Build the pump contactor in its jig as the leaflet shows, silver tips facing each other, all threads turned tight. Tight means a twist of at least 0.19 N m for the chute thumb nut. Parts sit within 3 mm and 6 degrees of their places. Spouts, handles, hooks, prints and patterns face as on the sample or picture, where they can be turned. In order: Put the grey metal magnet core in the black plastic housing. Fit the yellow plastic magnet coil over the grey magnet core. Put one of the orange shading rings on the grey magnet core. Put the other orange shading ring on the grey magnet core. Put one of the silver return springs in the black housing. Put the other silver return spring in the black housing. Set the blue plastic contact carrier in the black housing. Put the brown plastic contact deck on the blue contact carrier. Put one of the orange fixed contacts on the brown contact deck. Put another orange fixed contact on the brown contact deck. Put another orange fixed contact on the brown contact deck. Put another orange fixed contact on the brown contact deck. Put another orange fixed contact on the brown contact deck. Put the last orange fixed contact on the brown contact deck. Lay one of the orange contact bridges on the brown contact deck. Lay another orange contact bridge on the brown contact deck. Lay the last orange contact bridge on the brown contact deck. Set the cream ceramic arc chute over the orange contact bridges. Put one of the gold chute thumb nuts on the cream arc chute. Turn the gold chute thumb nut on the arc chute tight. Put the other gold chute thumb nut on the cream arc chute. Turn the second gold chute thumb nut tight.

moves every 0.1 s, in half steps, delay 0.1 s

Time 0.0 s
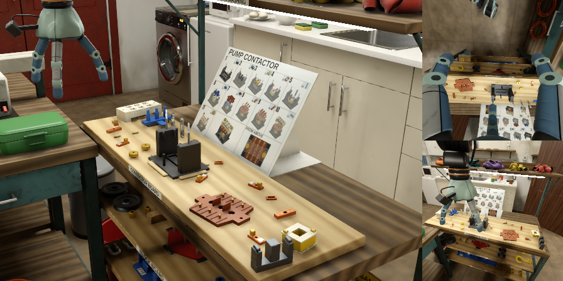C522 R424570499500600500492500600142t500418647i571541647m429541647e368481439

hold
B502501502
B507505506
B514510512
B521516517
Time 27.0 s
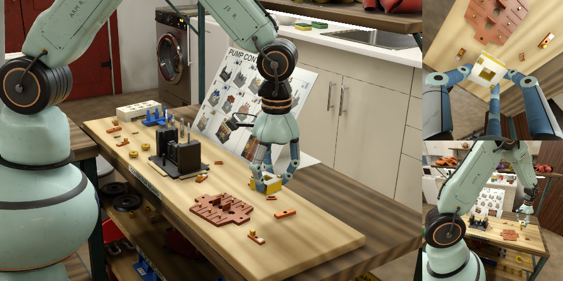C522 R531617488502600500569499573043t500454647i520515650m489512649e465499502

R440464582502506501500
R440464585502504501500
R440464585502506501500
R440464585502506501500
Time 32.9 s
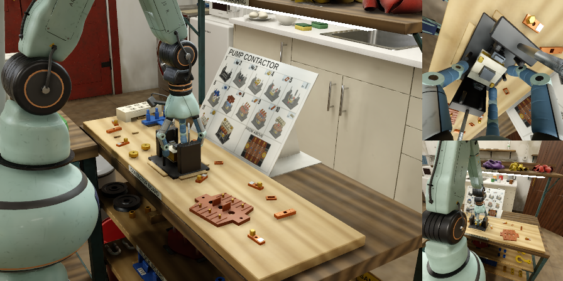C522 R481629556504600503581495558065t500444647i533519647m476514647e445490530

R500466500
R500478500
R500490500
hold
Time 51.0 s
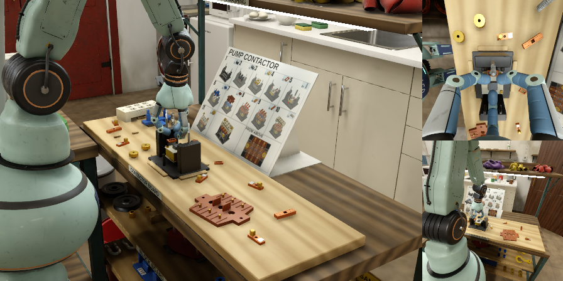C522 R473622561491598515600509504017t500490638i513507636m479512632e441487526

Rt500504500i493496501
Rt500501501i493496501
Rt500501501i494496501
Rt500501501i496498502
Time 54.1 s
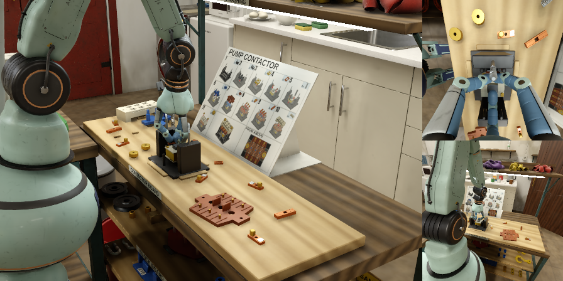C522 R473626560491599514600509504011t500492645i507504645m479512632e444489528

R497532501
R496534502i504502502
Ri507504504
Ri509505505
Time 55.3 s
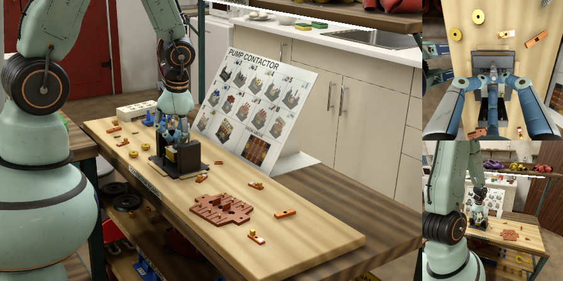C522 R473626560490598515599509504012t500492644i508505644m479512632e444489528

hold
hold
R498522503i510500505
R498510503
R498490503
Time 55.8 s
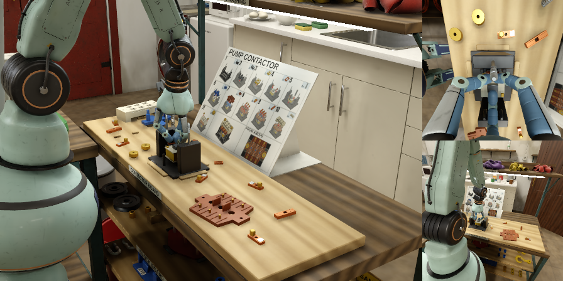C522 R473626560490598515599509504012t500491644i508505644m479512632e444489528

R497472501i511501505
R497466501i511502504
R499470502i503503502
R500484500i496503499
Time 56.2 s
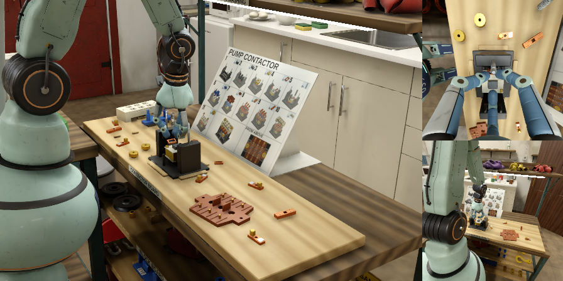C522 R473621560490599514600509504021t500485648i516506649m479512632e440487525

Ri491501497
R500500500i493499497
Ri497498498
Ri499498499
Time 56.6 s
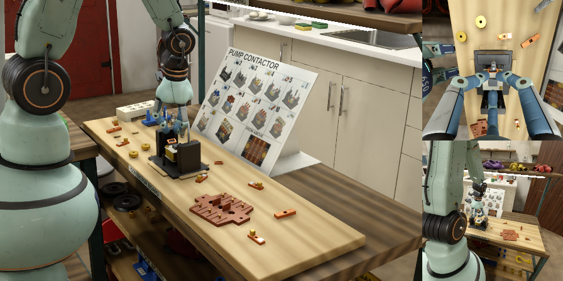C522 R473619560490599514599509504019t500485648i511508647m479512632e438486524

hold
hold
Rt500503499
hold
Rt500503499
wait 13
R499510502
R498520503
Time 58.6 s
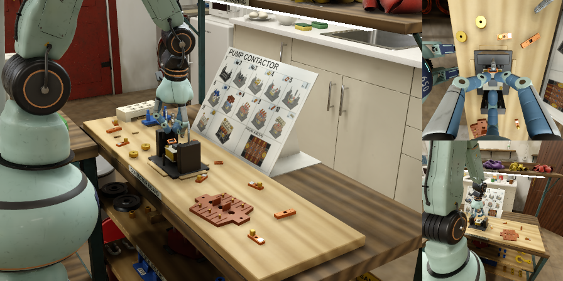C522 R473619560490599514599509504016t500488647i510506647m479512632e438486524

R500526504501502498500
R500524504
R499520502
R497514501
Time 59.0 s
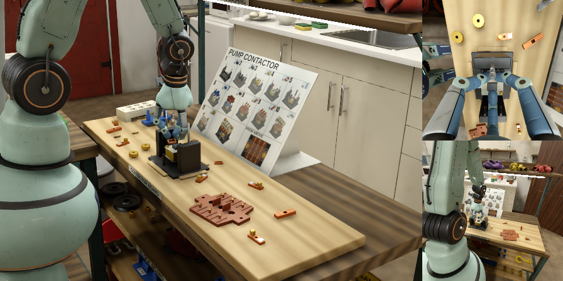C522 R473624561491599514600508504015t500488647i509506646m479512632e442488527

R498514499i502499501
R500516500i504498502
R499518502t500499500i505498503
R497522501t500498500i507499504
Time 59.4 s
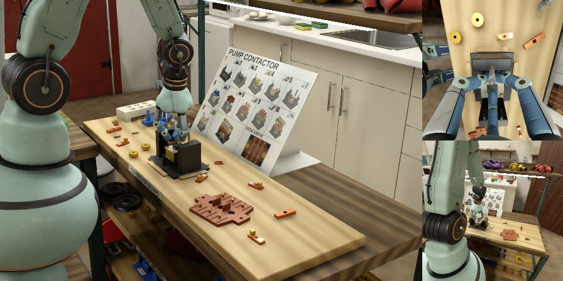C522 R473625561491599515600508504014t500489646i509505645m479512632e443488528

R497524501t500498501i508500504
R497528501t500497502i509501504
R496532500t500497503i509503504
R494534501
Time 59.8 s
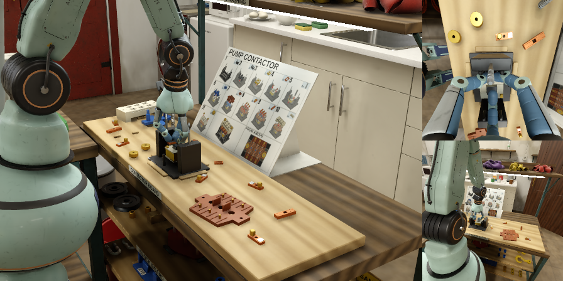C522 R473626561491598515600508503014t500489645i509504646m479512632e443489528

R496536502t500499502i501503502
Ri502504503
hold
Ri501503503
Ri500502503
R500536500i499501502
R501536498
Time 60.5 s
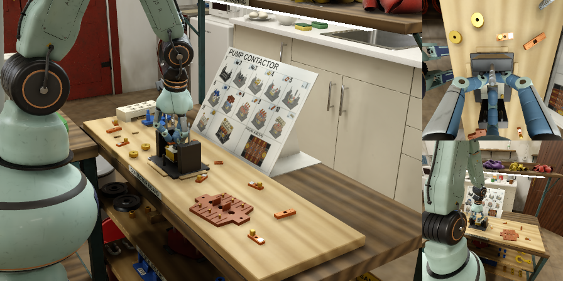C522 R473626561491598516600509504014t500490645i509506645m479512632e444489528

R498536499
R497536501
R495536504
hold
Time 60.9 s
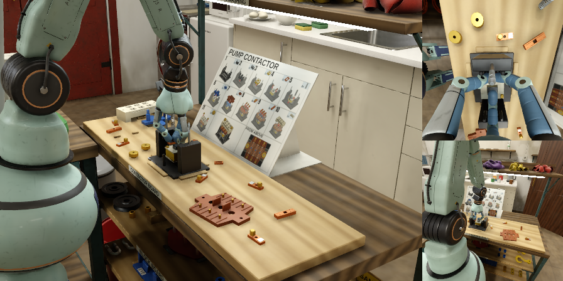C522 R473626561491598516600509503014t500490645i509505645m479512632e444489528

R497536505
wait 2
R498526503
R499514502
R497494501
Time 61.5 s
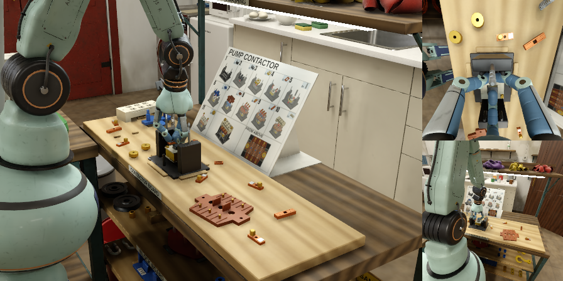C522 R473626561491598516600509504013t500490646i509506646m479512632e443489528

R497476501i502501501
R497466501i504499501
R500470500i505498500
R500484500i501499499
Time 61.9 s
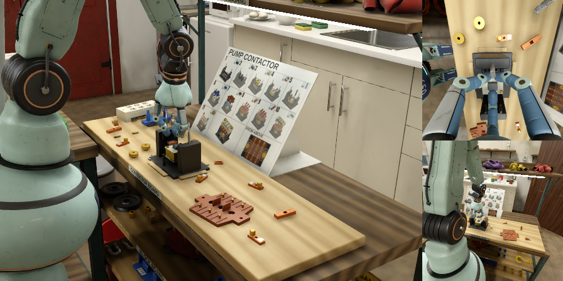C522 R472621561491599515600508504016t500488647i511506647m479512632e439487526

Ri499500499
R500500500
hold
Ri499500500
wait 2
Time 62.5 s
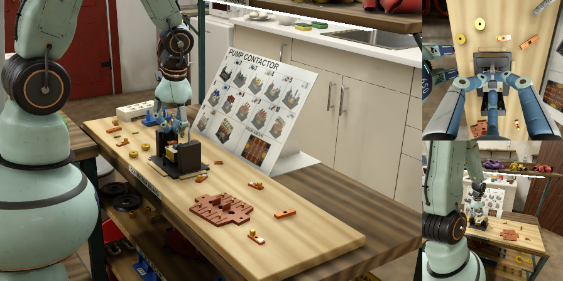C522 R472619561491599514600508504016t500488647i511506646m479512632e438486525

R500494500
R498484499
R490478493
R482476488
R480484487
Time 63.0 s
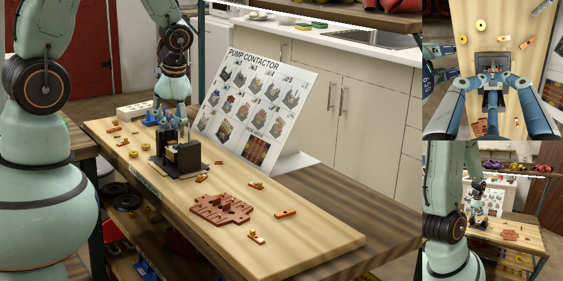C522 R472616561491599514600508503016t500488647i510506646m479512632e435484523

R483492489
R492498495
hold
hold
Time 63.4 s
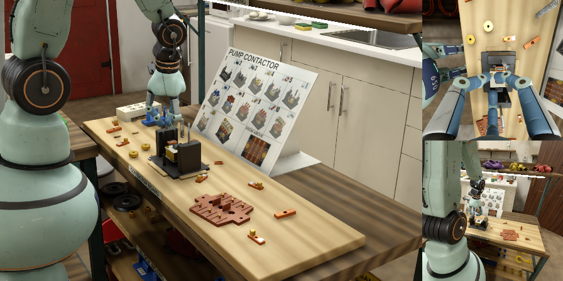C522 R468614559491599514600508504016t500488647i510506646m479512632e431483520

hold
Rt500490504i508505504m494504506
Rt500467507i528517507m479512515
Rt500451504i548528504m466519515
Rt500446496i551530496m461522508
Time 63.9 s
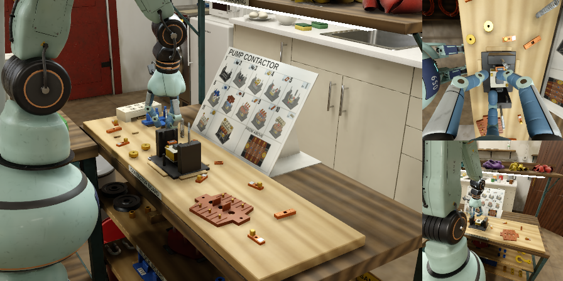C522 R468614559491599514600508504036t500476652i519511651m473516640e431483520

Rt500460493i536521493m472516501
Rt500476494i519511494m481511498
Rt500490497m491505498
hold
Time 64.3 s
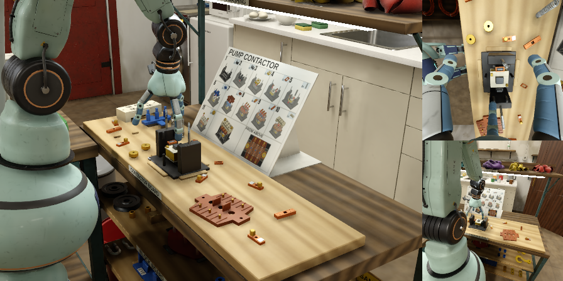C522 R468614559491599514600508504141t500420648i568540648m433539648e431483520

R500498500t500506499i496497499m504497499
R500488500t500513500i490494500m510494500
R500476500t500513500m510494500
R500462500t500510500i491495500m509495500
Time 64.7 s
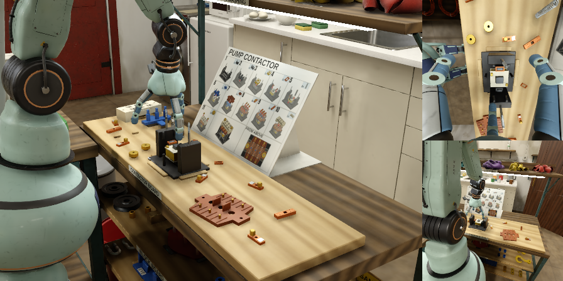C522 R468613559491599514600508504135t500424647i565538647m435538647e430482519

R503450499t500506499i491495499m509495499
R509446501500506500500t500505499i491495499m509495499
R518450502500510500500t500505500i491495500m510495500
R531462503500518500500t500507500i490494500m511494500
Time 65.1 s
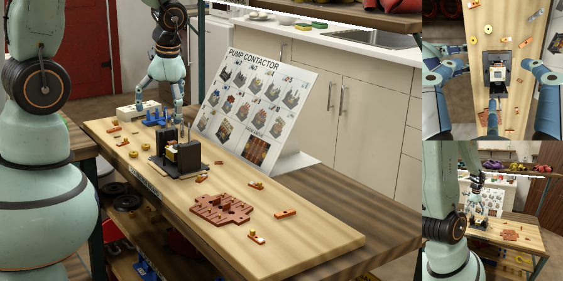C522 R469603559492599515600508502110t500435646i554531647m446531646e423480515

R543476504500526500500t500508500i489494500m511494500
R552496505502530501500t500508500i490494500m510494500
R554510504502530501500t500508500i490494500m510494500
R554516504501532498500t500508500i490494500m510494500
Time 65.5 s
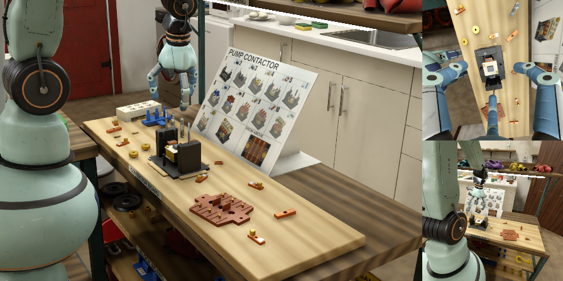C522 R478597559494598516598508485086t500444646i542524647m459524646e424481515

R553518503501532498500t500508500i489494500m510494500
R553518503503530499500t500511500i489494500m510494500
R553520503503530499500t500512500i489494500m510494500
R550522504503530499500t500512500i489494500m510494500
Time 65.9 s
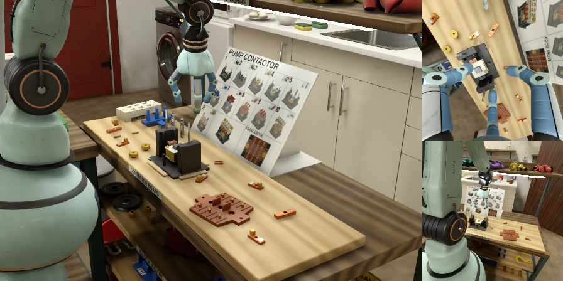C522 R490601560498598518592509462061t500454647i530517647m470517647e433483519

R547526504503528499500t500512500i490494500m510494500
R541534503503524499500t500512500i495497500m504497500
R536542504503522499500t500512500i496498500m504498500
R528548501500516500500t500502500i496498499m504498499
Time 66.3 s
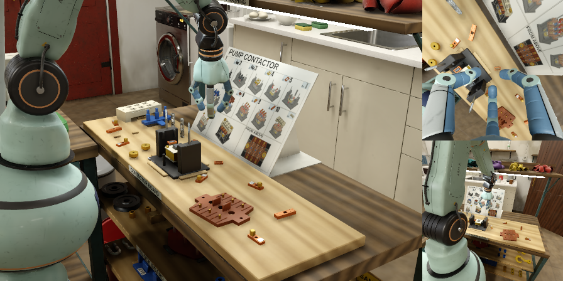C522 R500607561502598520582510444033t500470647i519511647m481511647e441487522

R519552500500510500500t500509496i485491493m515491493
R510554499501506498500t500503499i496498498m503498498
R504556500501504498500t500511496i490494494m510494494
R500556500t500500502i508504503m493504503
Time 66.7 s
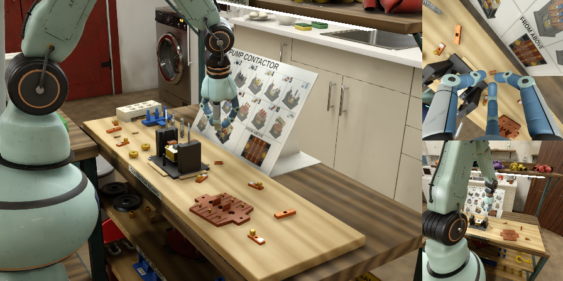C522 R505618562503598520577511437013t500479644i510506643m490506643e450492526

R500554500t500498501i503502502m498502502
R500544500t500503499i497498499m504498499
R500530500t500499501i505503502m495503502
R498514499
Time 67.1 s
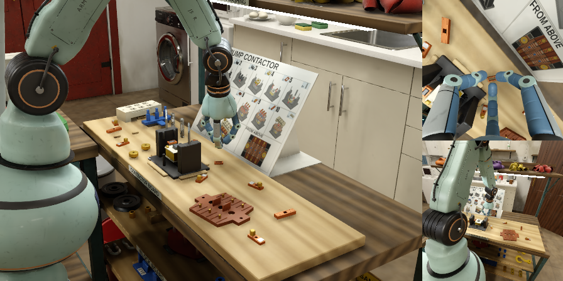C522 R505629562503598521576511436015t500481645i512507644m488507644e458497529

Ri507504503m493504503
Rt500499501
R500500500
hold
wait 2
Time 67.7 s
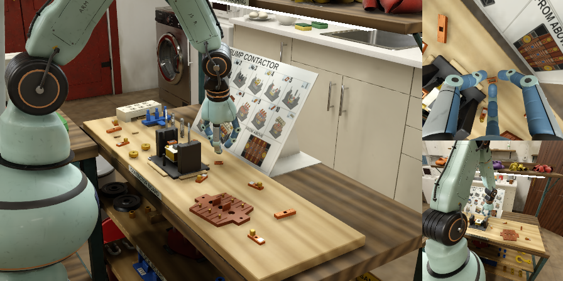C522 R505631562504598521576511436023t500480647i517510647m483510646e459498529

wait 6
R500510500
R499520502
R499524502500498500500
R500524500
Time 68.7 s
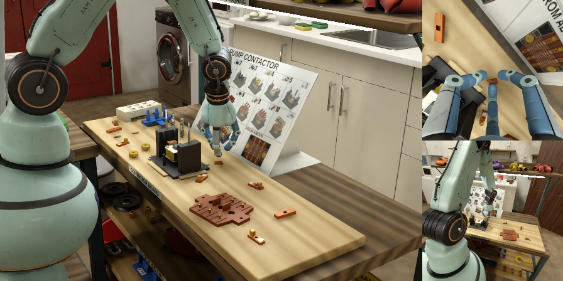C522 R505634562504598521576511436023t500480647i517510647m483510646e460499530

R500520500
R500514500
R500508500
hold
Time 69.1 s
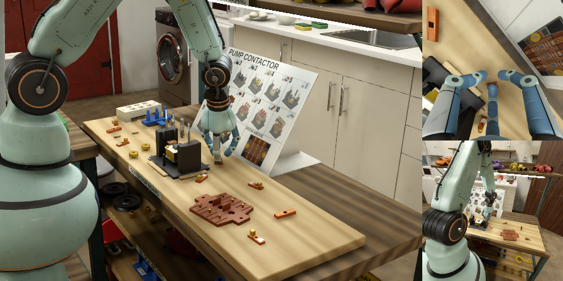C522 R505638562504598521577511437023t500480647i517510647m484509646e463501531

Rm498501501
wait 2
R505502503m497501502
R511502505m497502502
R517502506m497502502
R520502506m496503502
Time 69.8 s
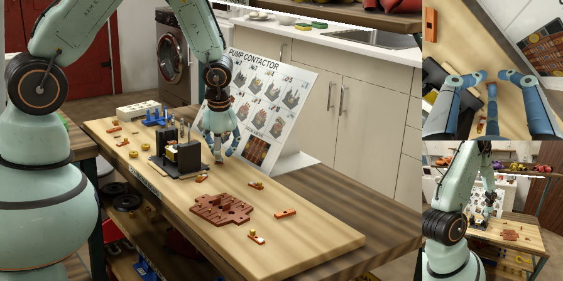C522 R506638562503598521577511437022t500480647i517510647m484508646e463502531

R520504506
R517502506
R509496504m495504502
R503488502m495504503
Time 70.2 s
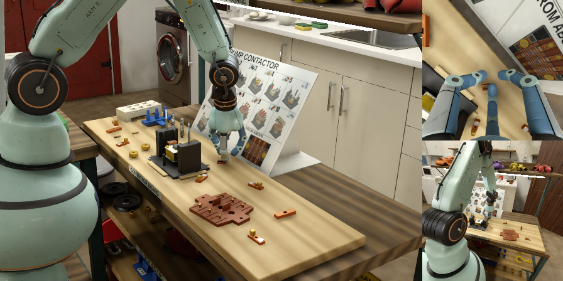C522 R510638564503598521577511437023t500480647i517510647m484509646e465504532

R502482501
R500482500m501499500
R500488500m503498498
hold
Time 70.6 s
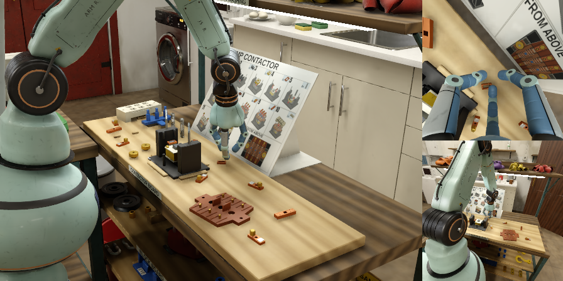C522 R510635564504598521577511437026t500480647i517510647m480512648e463502531

hold
R497492498
R492480495
R485466490
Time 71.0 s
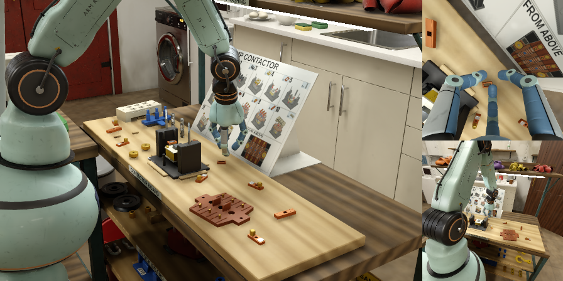C522 R510633563504598521577511437024t500480647i517510647m482510646e462501531

R482458488
R485462490
R490476493
R495488497
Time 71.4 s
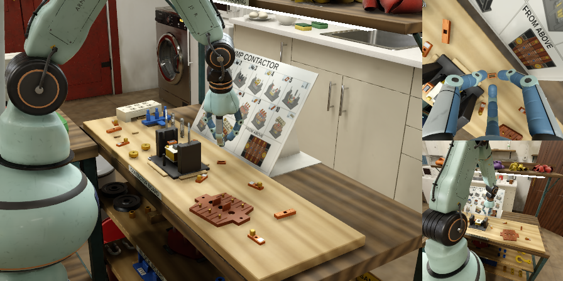C522 R506625561504598521577511437024t500480647i517510647m482510646e456496528

hold
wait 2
Rt500497501i503502501m498501501
Rt500482505i516509505m485509505
Rt500464505i535520505m466520505
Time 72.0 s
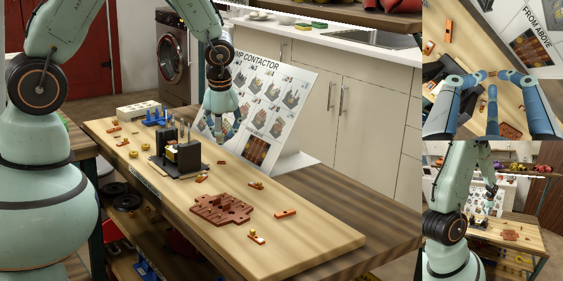C522 R506624561504598521577511437025t500479647i517510647m482510647e455495527

Rt500448500i546526500m456525500
Rt500457495i539523495m460523495
hold
Rt500489496
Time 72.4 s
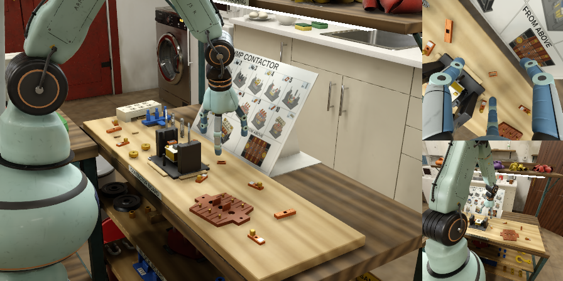C522 R506624561504598521577511437124t500428650i561535650m441534650e455495527

Rt500496499
Rt500498500
hold
hold
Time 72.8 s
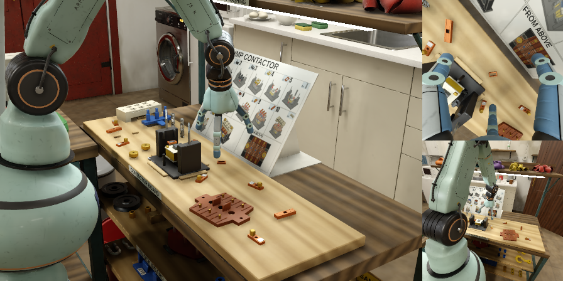C522 R506624561504598521577511437142t500418646i570541647m429541647e455495527

R501502498494496501500t500513500i490494500m510494500
R502506494490492501500
R505512489481484500500t500511500i491494500m510494500
R506518483476478501500t500507499i491495499m509495499
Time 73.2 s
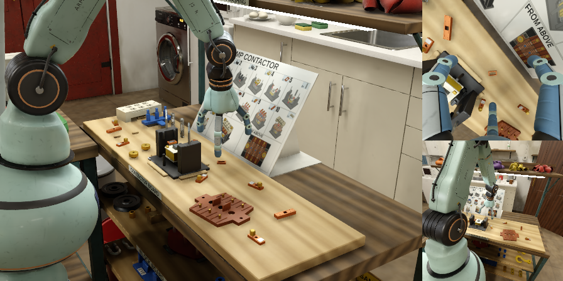C522 R506625560503598517578509439129t500428647i563536647m437536647e455495528

R506526480475478503500t500506500i491494500m510494500
R505532482477480502500t500505500i490494500m510494500
R505530489483486501500t500506500i490494500m510494500
R502522494t500507500i490494500m510494500
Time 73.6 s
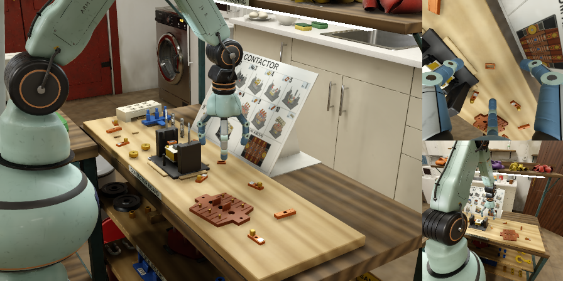C522 R507630556500600500587500451107t500436647i552530647m448530647e459499532

R499512497497498501500t500508500i490494500m510494500
Rt500508500i490494497m510494497
Rt500508500i490494493m510494493
Rt500509500i490494489m510494489
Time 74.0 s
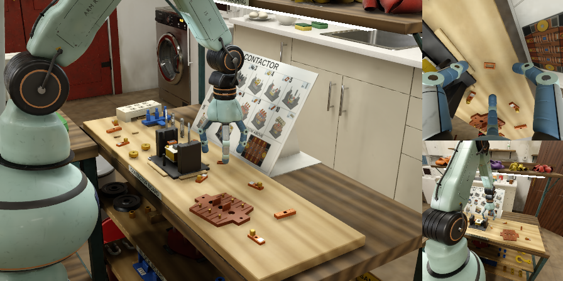C522 R508633555500600496589498454082t500445647i540523646m460523646e461501533

Rt500509499i489494489m511494489
Rt500512493i490495492m510495492
Rt500512489i497498496m503498496
Rt500512488i498499499m502499499
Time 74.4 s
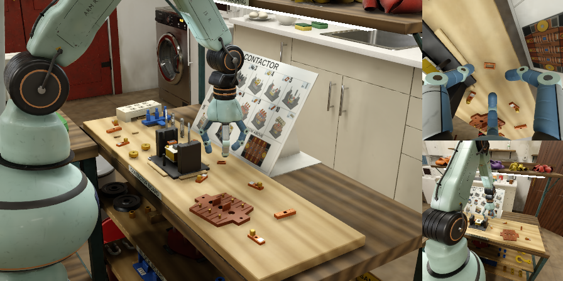C522 R507633555500600496589498454054t500457645i527515634m473515634e461501533

Rt500511492i498499500m502499500
Rt500505500i497498499m503498499
Rt500498504i494497498m506497498
Rt500496502i499500500m501500500
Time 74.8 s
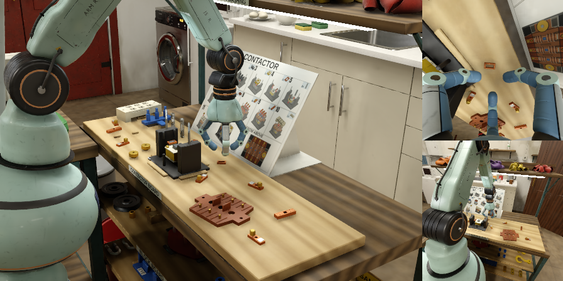C522 R507633555500600496589498454040t500471634i524514633m476514632e461501533

Rt500501497i501501501m499501501
Rt500504496
Rt500504497
Rt500503499i500499500m500499500
